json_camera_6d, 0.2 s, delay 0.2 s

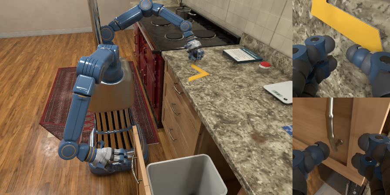R -110 276 795, 84 40 38, 54 -71 -45, 30, tips 0 -26 116, 15 29 118, -15 25 117. L 342 -269 1286, 35 93 11, -67 17 72, 12, tips 0 18 116, 15 -17 117, -15 -17 117. Camera 1548, -1 -79 -61
{"right": {"position": [-0.110, 0.276, 0.795], "rotation": [-0.094, -0.579, 0.810, 0.542, -0.712, -0.447], "gripper": 0.030, "thumb": [0.000, -0.026, 0.116], "index": [0.015, 0.029, 0.118], "middle": [-0.015, 0.025, 0.117]}, "left": {"position": [0.342, -0.269, 1.286], "rotation": [-0.653, 0.331, -0.681, -0.670, 0.168, 0.723], "gripper": 0.012, "thumb": [0.000, 0.018, 0.116], "index": [0.015, -0.017, 0.117], "middle": [-0.015, -0.017, 0.117]}}

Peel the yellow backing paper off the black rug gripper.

{"right": {"position": [-0.109, 0.199, 0.738], "rotation": [-0.265, -0.515, 0.815, 0.697, -0.686, -0.208], "gripper": 0.028, "thumb": [0.000, -0.025, 0.116], "index": [0.015, 0.025, 0.117], "middle": [-0.015, 0.024, 0.117]}, "left": {"position": [0.343, -0.269, 1.287], "rotation": [-0.651, 0.332, -0.682, -0.671, 0.168, 0.722], "gripper": 0.012, "thumb": [0.000, 0.018, 0.116], "index": [0.015, -0.017, 0.117], "middle": [-0.015, -0.017, 0.117]}}
